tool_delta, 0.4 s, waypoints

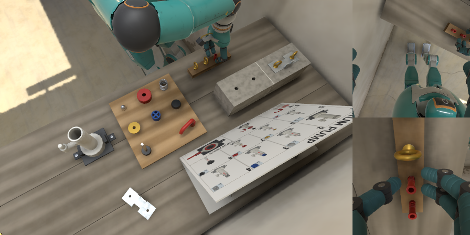R 132 668 499, 1 100 0, -51 0 86, 24, tips 0 -21 146, 12 20 147, -12 20 147. L 272 391 652, 0 100 0, -61 0 -80, 126, tips 0 75 145, 12 -74 147, -12 -74 147. Camera 1568, -1 93 36, 100 1 0

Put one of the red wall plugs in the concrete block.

R500500499500501500485t500510500i500501500m500490500 L500500500
